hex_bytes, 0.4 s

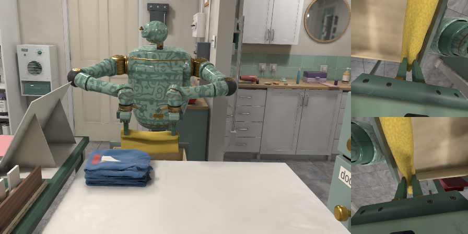R -235 490 1471, -2 99 13, 5 13 -99, 14. L 6 489 1483, 0 99 15, -3 -15 99, 14. Base. Camera 1346, 1 26 96, 100 -3 0

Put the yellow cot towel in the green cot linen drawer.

8008449AE86080A7F4EF48027BD9B37A17FF80BEED800800800
